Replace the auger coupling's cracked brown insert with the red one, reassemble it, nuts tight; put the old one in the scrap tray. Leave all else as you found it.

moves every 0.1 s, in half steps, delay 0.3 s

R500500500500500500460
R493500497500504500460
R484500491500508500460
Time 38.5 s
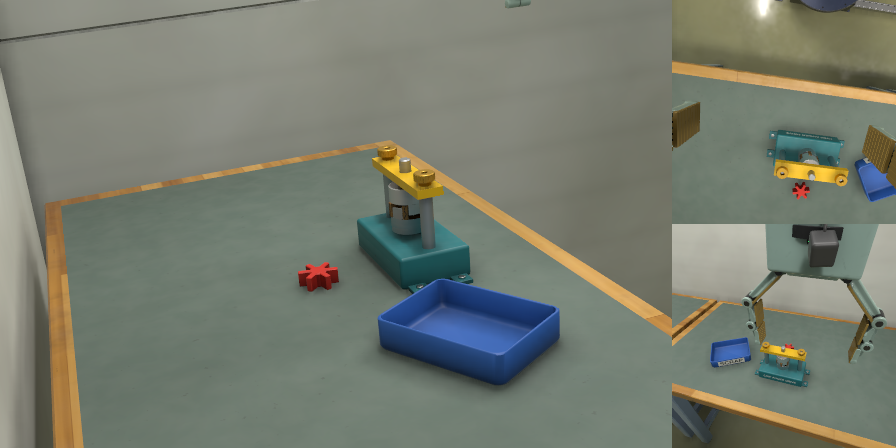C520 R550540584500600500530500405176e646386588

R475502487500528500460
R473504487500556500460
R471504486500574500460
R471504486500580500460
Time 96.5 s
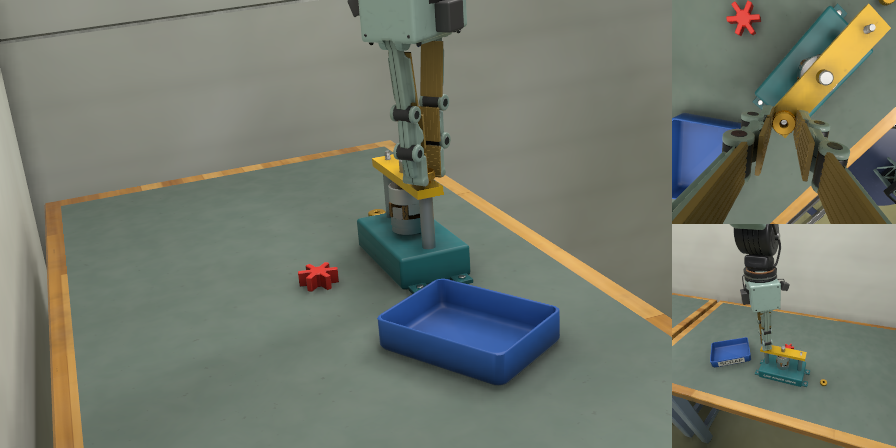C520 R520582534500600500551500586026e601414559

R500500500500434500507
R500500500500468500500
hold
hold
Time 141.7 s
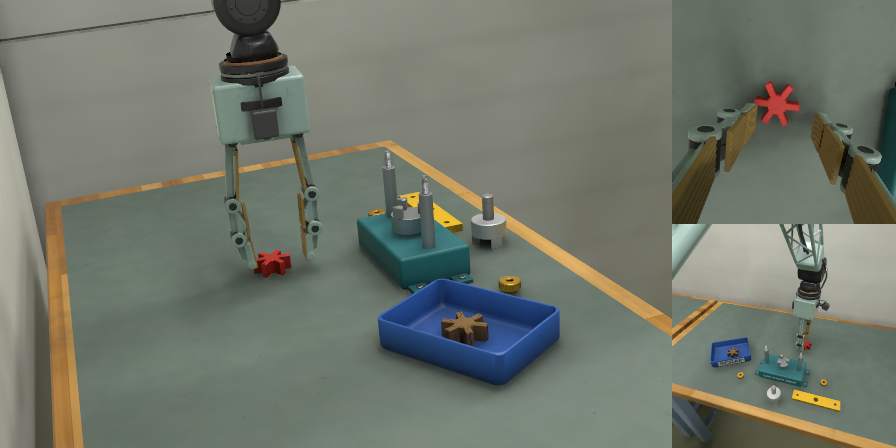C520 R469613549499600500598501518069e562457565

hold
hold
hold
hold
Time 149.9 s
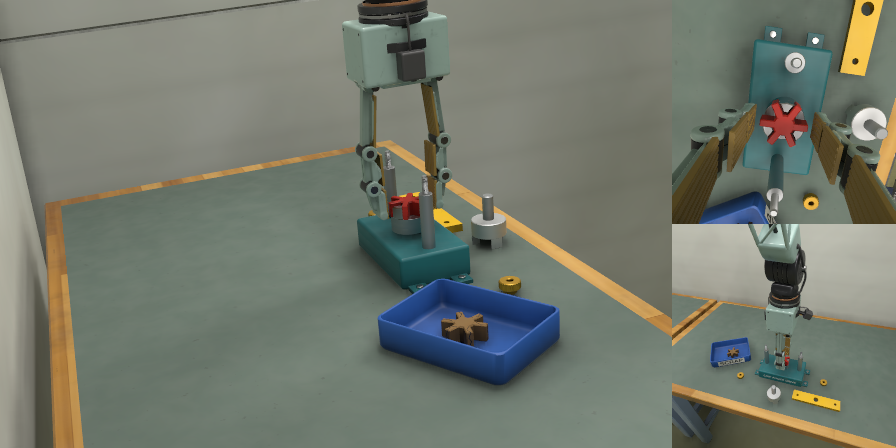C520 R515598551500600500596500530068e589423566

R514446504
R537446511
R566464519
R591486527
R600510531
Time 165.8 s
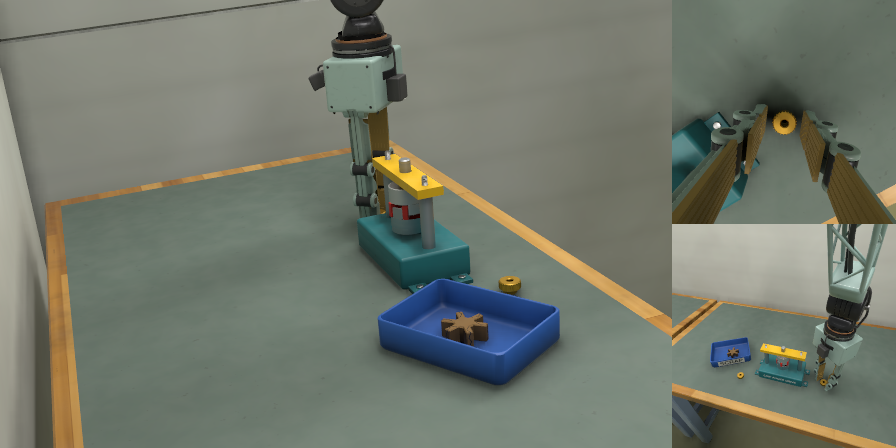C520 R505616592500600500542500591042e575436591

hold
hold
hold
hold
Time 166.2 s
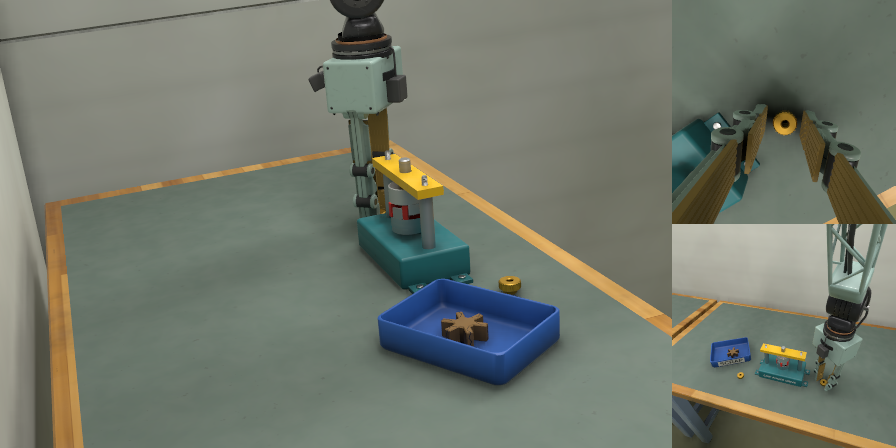C520 R505616592500600500542500591037e575436591

hold
hold
R500474500500496500500
R500444500500490500500
R502410496500486500500
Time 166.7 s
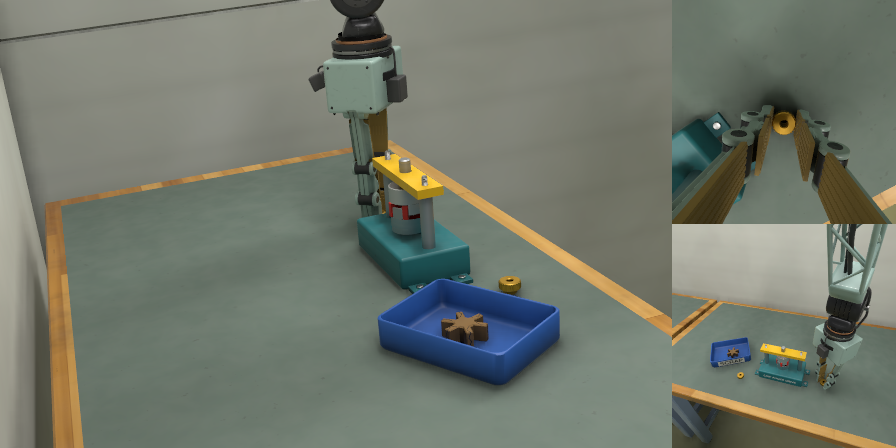C520 R505616592500600500542500591027e575436591

R501396492500484500500
R505390478501482498500
R506394464499480497500
R510408444499480497500
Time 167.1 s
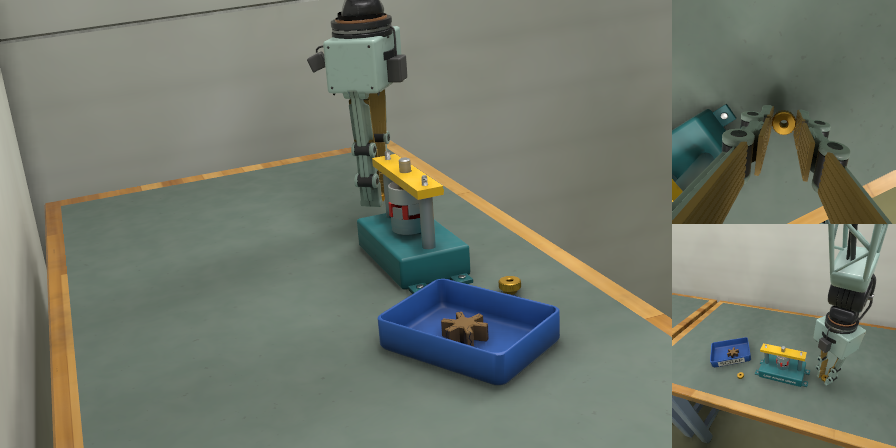C520 R505603591499600500536500593027e583426590

R515418428499480497500
R518440414501482498500
R516466414501482498500
R512498434499486497500
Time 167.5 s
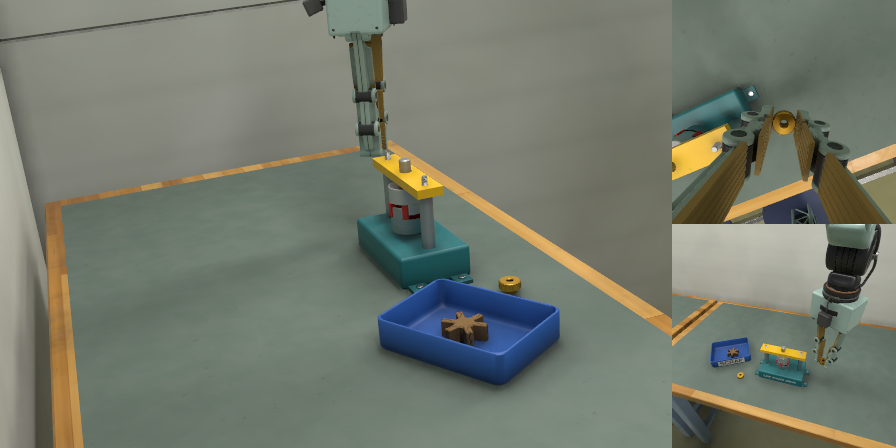C520 R507583583499600500522500597027e595416585

R507518462496490498500
R502520484
hold
hold
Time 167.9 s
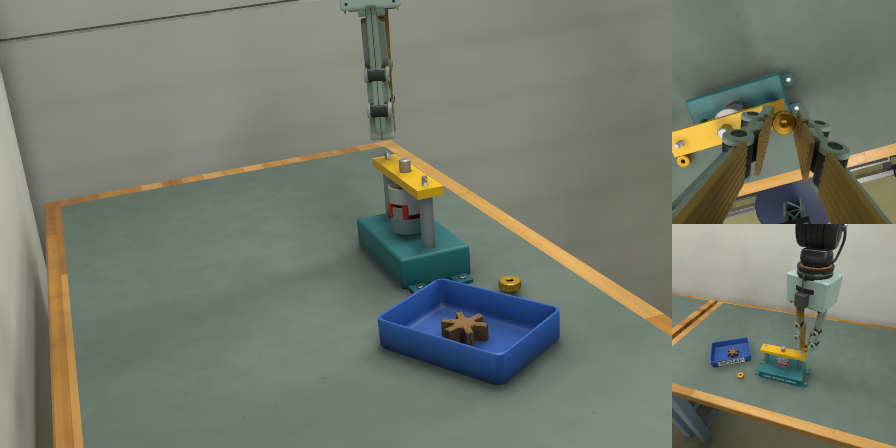C520 R510577568500600502511498599027e597414577

hold
R500506500
R502512501
R502516501
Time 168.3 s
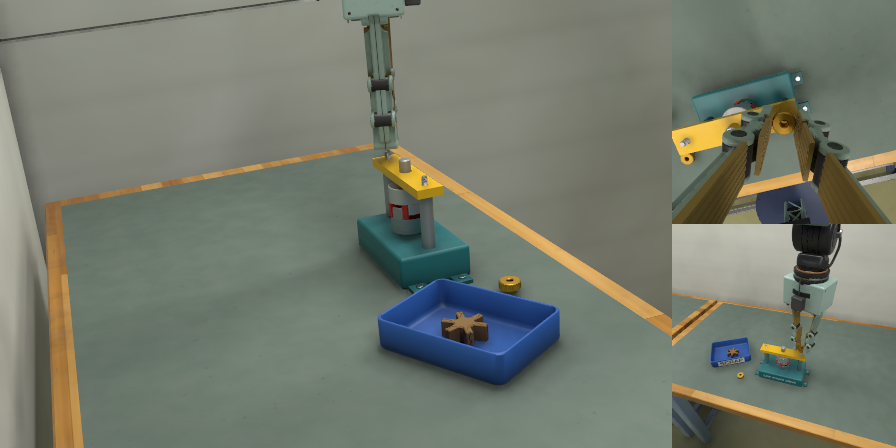C520 R510579567500600499510501600027e597414577

R500514500500506500500
R500508500500534500500
R500504500500566500500
R500504500500584500500
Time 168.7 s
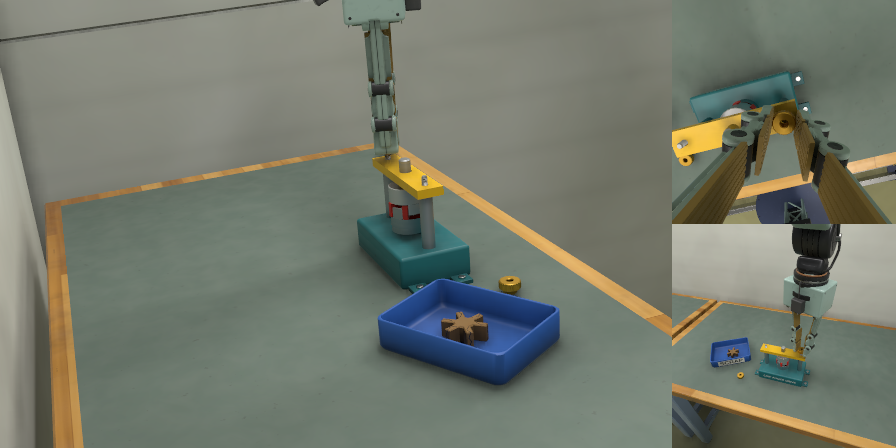C520 R511581567500600500510500599027e595415577

R500504500500588500500
R500504500500588500500
R500504500500588500500
R500502500500586500500
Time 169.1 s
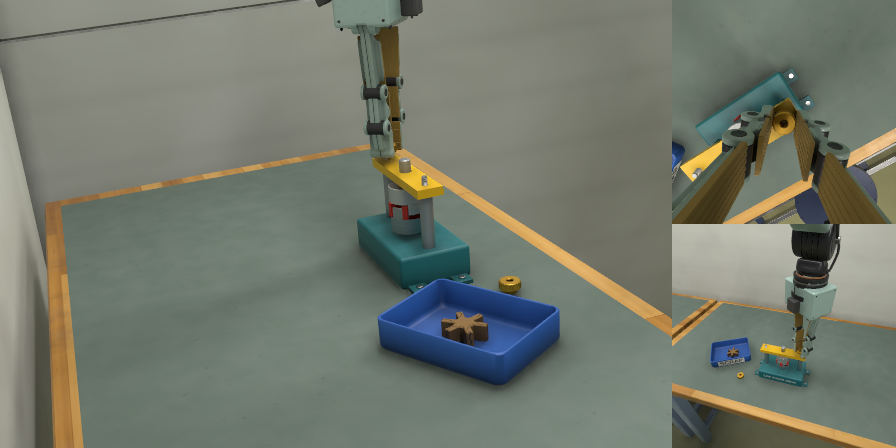C520 R510582567500600500554500584027e595415577

R500504500500588500500
R500504500500588500500
R500504500498588499500
R500504500498586499500
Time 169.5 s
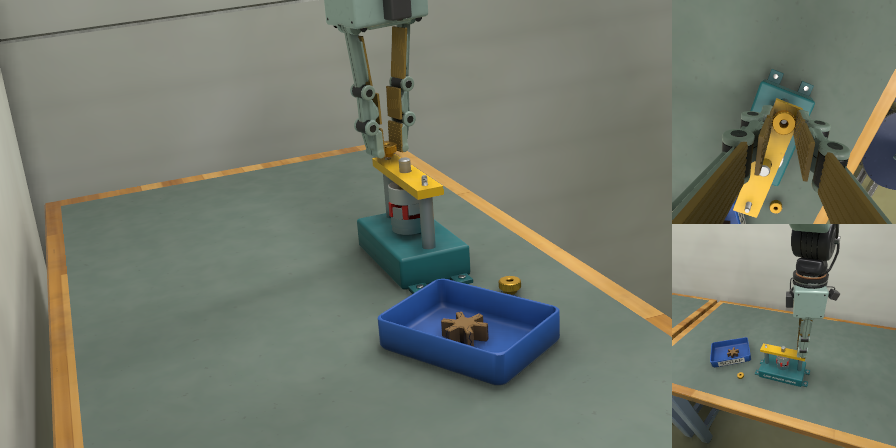C520 R510582567499600500593500537027e596415577

R500504500498586499500
R500502500500588500500
R500502500500588500500
R500504500500588500500
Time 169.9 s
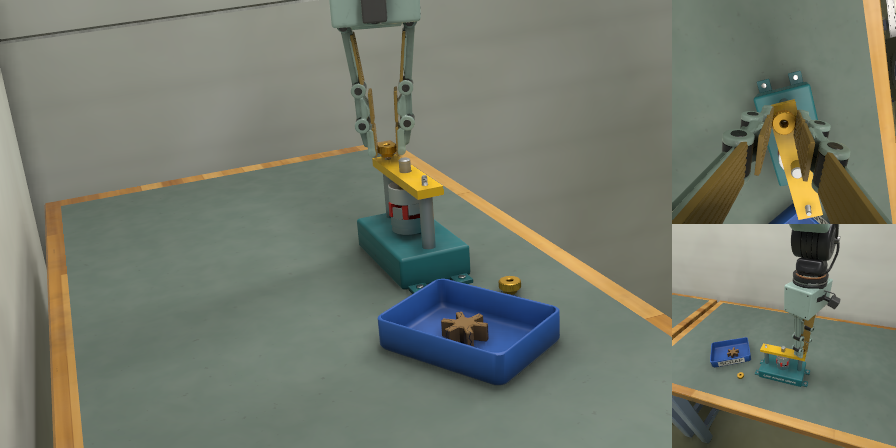C520 R510582567500600500597500476027e595416577

R500504500500586500500
R500504500500586500500
R500504500498586499500
R500502500500588500500
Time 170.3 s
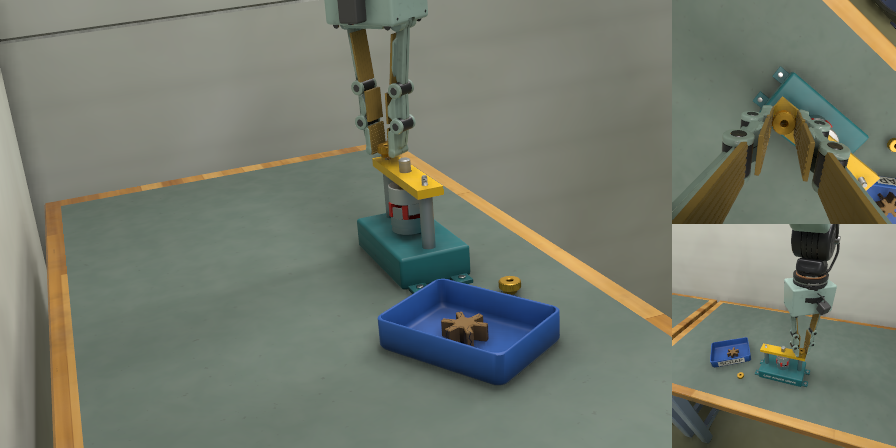C520 R510582567500600500564501423027e595416577

R500502500500588500500
R500502500500586500500
R500502500498586499500
R500502500500586500500
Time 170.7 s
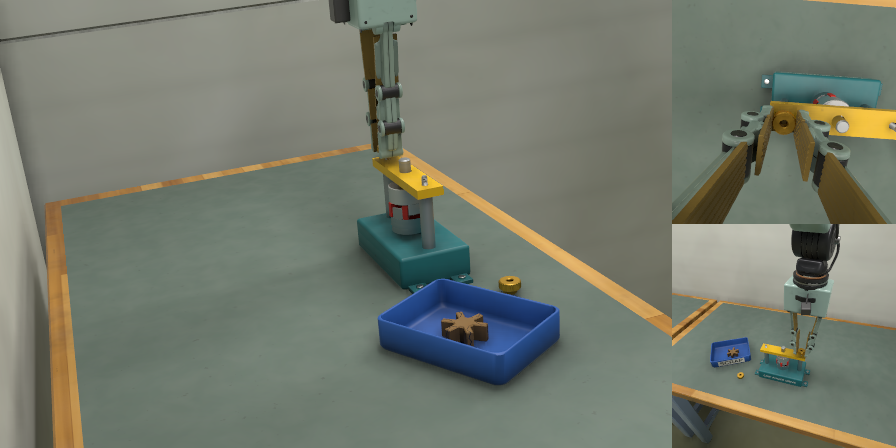C520 R510582567500600501507501400027e595416577

R500502500500588500500
R500502500500588500500
R500502500498586499500
R500502500500586500500
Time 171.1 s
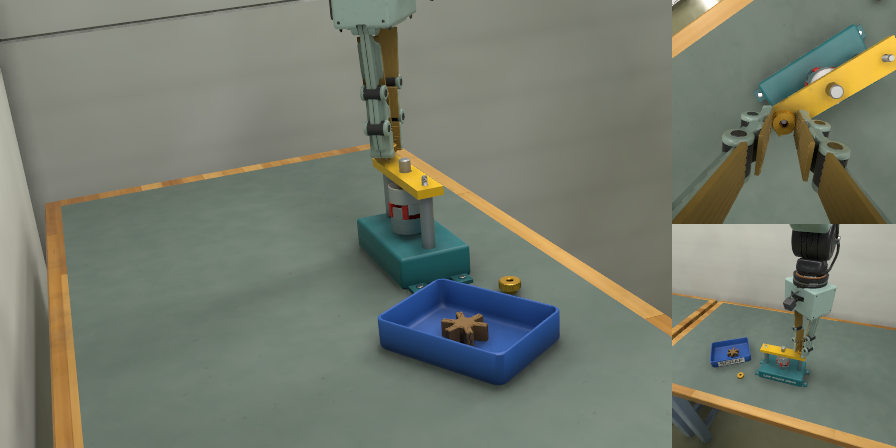C520 R510582567500600501448501415027e595416577

R500502500500588500500
R500502500499588502500
R500502500499586502500
R500502500500586500500
